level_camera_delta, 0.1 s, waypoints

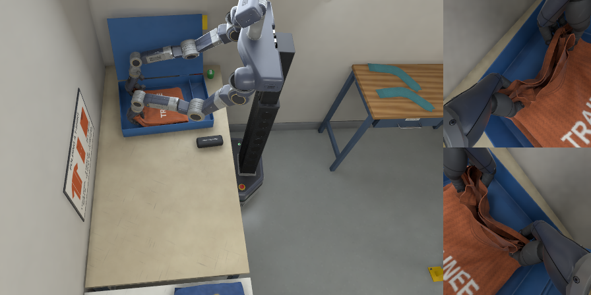R -337 1619 1370, 40 91 7, -79 39 -47, 5, tips 18 36 125, 24 57 126, 4 55 126, -13 49 122, -27 51 109. L -304 1618 1195, 40 91 7, 91 -38 -17, 1, tips 23 -39 124, 25 -57 127, 3 -53 125, -12 -48 121, -28 -50 109. Base. Camera 2462, 8 84 53, 100 -10 0

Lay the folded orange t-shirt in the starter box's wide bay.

R500500500500500501495t497501499i498500499m500502499r500508500l499509500 L500501501500500500504t492502500i495500498m501497500r500491500l500493500 B500500500
